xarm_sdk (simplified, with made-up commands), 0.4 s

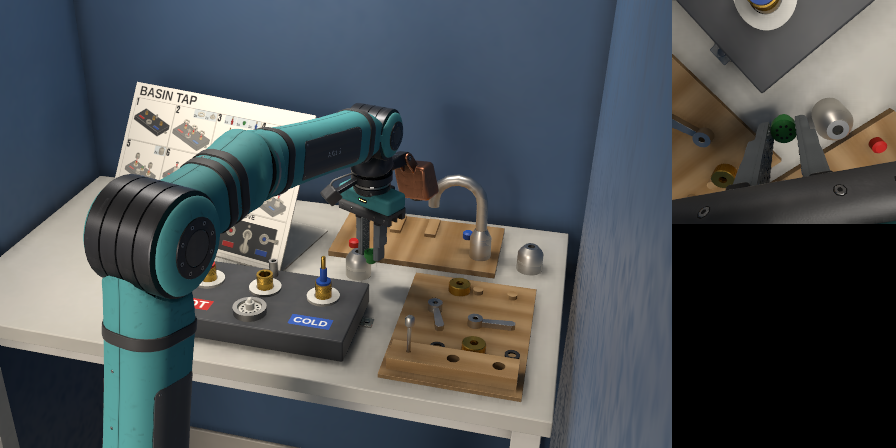R 702 -122 88, 0 -1 -100, 41 91 -1, 23. Camera -547 -460 837, 84 27 -47, 31 -95 0
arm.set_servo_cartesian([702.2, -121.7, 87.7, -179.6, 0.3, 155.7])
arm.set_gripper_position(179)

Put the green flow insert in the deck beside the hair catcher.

arm.set_servo_cartesian([651.3, -21.9, 112.0, -179.9, -0.1, 172.9])
arm.set_gripper_position(10)
